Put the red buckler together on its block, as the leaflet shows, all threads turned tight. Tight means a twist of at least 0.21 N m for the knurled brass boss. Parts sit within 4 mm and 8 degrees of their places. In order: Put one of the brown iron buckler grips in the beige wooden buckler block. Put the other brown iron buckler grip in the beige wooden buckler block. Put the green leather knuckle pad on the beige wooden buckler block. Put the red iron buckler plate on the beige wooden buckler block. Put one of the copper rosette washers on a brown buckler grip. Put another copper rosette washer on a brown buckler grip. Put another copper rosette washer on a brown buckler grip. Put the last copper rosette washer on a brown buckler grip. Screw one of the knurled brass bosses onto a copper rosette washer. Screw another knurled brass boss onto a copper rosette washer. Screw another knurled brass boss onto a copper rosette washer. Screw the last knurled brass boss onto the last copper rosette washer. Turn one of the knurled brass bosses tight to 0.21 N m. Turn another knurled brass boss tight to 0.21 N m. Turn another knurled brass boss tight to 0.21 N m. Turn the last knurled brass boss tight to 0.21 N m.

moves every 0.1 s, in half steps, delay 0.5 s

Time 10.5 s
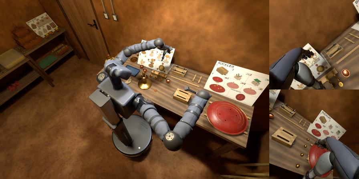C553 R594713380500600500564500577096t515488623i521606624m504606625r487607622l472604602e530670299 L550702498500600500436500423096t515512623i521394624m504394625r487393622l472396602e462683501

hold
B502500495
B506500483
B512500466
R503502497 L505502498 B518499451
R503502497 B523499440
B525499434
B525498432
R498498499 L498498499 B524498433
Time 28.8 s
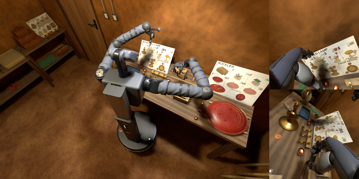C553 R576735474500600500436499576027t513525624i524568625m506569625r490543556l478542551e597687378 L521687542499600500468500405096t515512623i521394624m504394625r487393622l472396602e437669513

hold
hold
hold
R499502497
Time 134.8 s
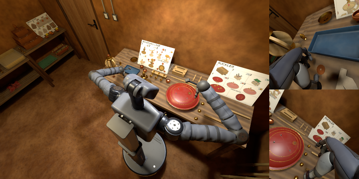C553 R599713398500600500560500580060t515495624i515598626m506544575r490540566l479539559e618689309 L435781522500600500520500402029t516484607i516423608m506457574r490460566l478461560e388696446

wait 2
L500502500
L500508500e503496503
L500512500
L500512500
L499512497
L498510499
L500512500
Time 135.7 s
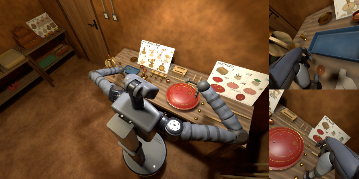C553 R599713398500600500560500580060t515495624i515598626m506544575r490540566l479539559e618689309 L435781522500600500520500402029t516484607i516423608m506457574r490460566l478461560e389696446

L500512500
L500512500
L500510500
L500510500
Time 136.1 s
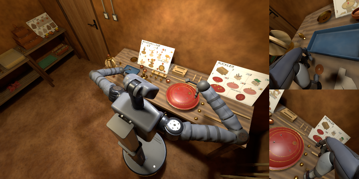C553 R599713398500600500560500580060t515495624i515598626m506544575r490540566l479539559e618689309 L435784522500600501520501402029t516484607i516423608m506457574r490460566l478461560e389696447

L500512500
L500512500
L500512500
L498510499
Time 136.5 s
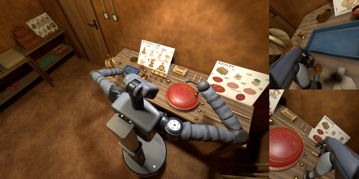C553 R599713398500600500560500580060t515495624i515598626m506544575r490540566l479539559e618689309 L435786522500600500520500402029t516484607i516423608m506457574r490460566l478461560e390697448

L498510499
L500510500
L502512501
L500510500
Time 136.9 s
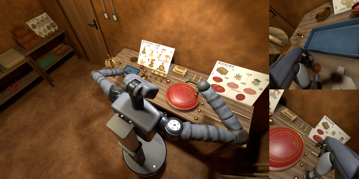C553 R599713398500600500560500580060t515495624i515598626m506544575r490540566l479539559e618689309 L435789522500600500520500402029t516484607i516423608m506457574r490460566l478461560e391698448

L501504498
hold
hold
Lt501494500i501505500
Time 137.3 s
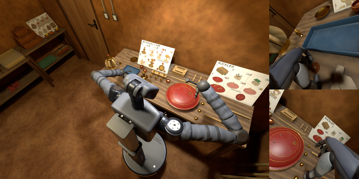C553 R599713398500600500560500580060t515495624i515598626m506544575r490540566l479539559e618689309 L435791522500600501520500402029t516484607i516423608m506457574r490460566l478461560e392699449

hold
hold
Li500505500
Li500505500
hold
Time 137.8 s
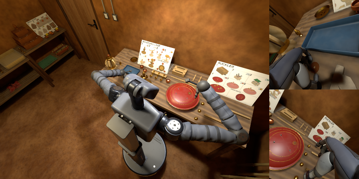C553 R599713398500600500560500580060t515495624i515598626m506544575r490540566l479539559e618689309 L435792522500600501520501402028t516483607i516423608m506457574r490460566l478461560e392699449

Lt499504500i500505500
hold
Lt500499500i500501500l500500499
Lt500494499i500502499m500500497r500500497l501500497
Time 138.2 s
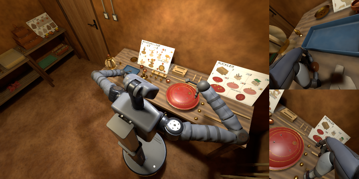C553 R599713398500600500560500580060t515495624i515598626m506544575r490540566l479539559e618689309 L435792522500600501520501402020t517478607i517429607m506457574r490460566l478461560e392699449

hold
Li501504499m500500497r500500497
Lm500500497r500500497l501500497
Lm500500497
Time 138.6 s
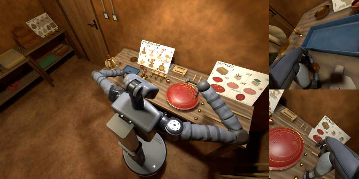C553 R599713398500600500560500580060t515495624i515598626m506544575r490540566l479539559e618689309 L435792522500600501520501402020t516480606i517434607m506457574r490460566l478461560e392699449

Lm500500497r500500497
L499500502m500500497r500500497l500499498
L499494502
L500486500m500499497r499499498
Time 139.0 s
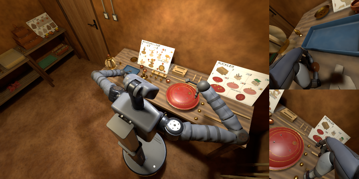C553 R599713398500600500560500580060t515495624i515598626m506544575r490540566l479539559e618689309 L435792522500600501520501402018t517477607i517432608m506457571r490460563l479461557e392699449

L500476500t500498499i501504498l500499499
L501466498t500499499i500503498m500499500r499498500l500499500
L506452496i500504498m500500502r500499501l500500501
L514438493498502499500
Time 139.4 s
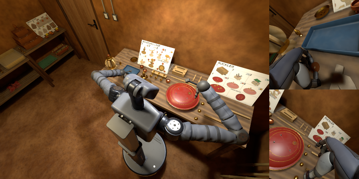C553 R599713398500600500560500580060t515495624i515598626m506544575r490540566l479539559e618689309 L435792522500600501520501402018t517477607i517432608m506457567r491460559l479460554e392699449

L526426488498504499500t499499499m500501502r500500501
L539416483500506500500
L548412476500508500500
L552408473500508500500
